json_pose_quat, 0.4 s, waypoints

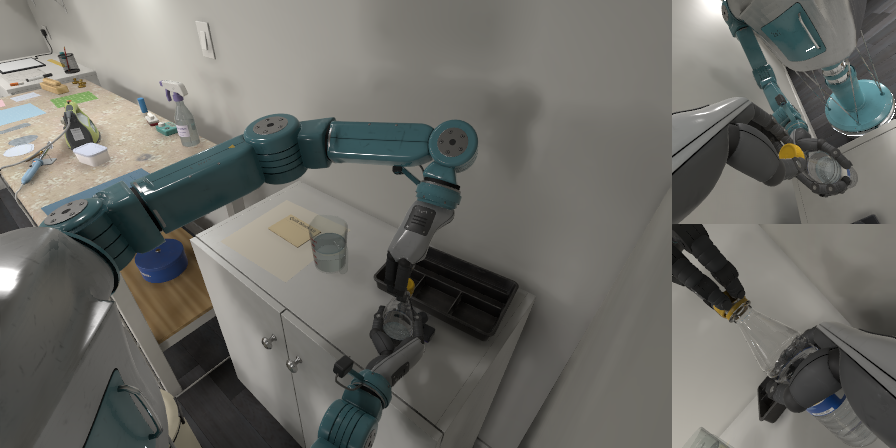R 524 280 110, -6 100 0, 100 6 -1, 13, tips 18 31 122, 21 65 123, 5 55 123. L 532 247 217, 0 0 -100, 56 83 0, 21, tips 22 -28 124, 20 -65 125, 4 -64 125. Camera 426 -170 655, 0 80 -60, 100 -3 -3
{"right": {"position": [0.524, 0.280, 0.110], "rotation": [0.518, -0.485, -0.512, -0.483], "gripper": 0.013, "thumb": [0.018, 0.031, 0.122], "index": [0.021, 0.065, 0.123], "middle": [0.005, 0.055, 0.123]}, "left": {"position": [0.532, 0.247, 0.217], "rotation": [0.001, -0.296, -0.955, 0.002], "gripper": 0.021, "thumb": [0.022, -0.028, 0.124], "index": [0.020, -0.065, 0.125], "middle": [0.004, -0.064, 0.125]}}

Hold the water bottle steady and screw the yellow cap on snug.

{"right": {"position": [0.523, 0.281, 0.109], "rotation": [0.517, -0.482, -0.518, -0.482], "gripper": 0.000, "thumb": [0.015, 0.047, 0.117], "index": [0.020, 0.056, 0.121], "middle": [0.005, 0.046, 0.118]}, "left": {"position": [0.536, 0.244, 0.217], "rotation": [0.001, -0.388, -0.922, 0.003], "gripper": 0.006, "thumb": [0.008, -0.055, 0.113], "index": [0.021, -0.044, 0.118], "middle": [0.004, -0.055, 0.121]}}
